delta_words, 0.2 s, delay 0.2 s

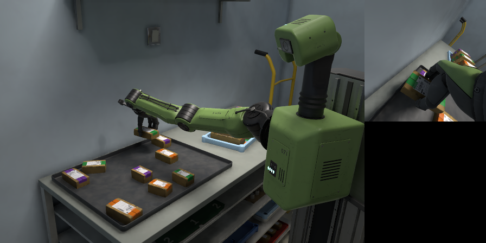R -167 576 1441, -6 100 4, 54 -1 84, 53, tips 16 11 124, 21 79 125, 4 79 125, -12 78 122. Base. Camera 1438, 1 34 94, 100 -2 0

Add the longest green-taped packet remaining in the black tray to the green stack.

R left 12 up 58 away 21 ccw 14 close 15t500516498i500491499m500494499r500497500 B500500500
